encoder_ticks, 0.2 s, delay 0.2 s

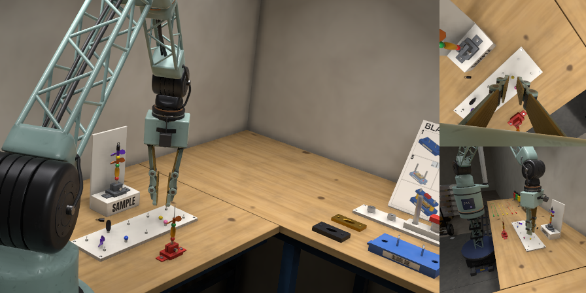R joints -29 57 86 0 38 -10, 805 432 83, -1 -1 -100, 64 -77 0, 24. Torso joints 241. Base. Camera -582 -853 940, 74 58 -34, 64 -76 9
1716,2695,3021,2046,2482,1929,24,241,0,0,2048

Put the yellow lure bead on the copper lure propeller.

1717,2694,3036,2050,2453,1925,24,241,0,0,2048
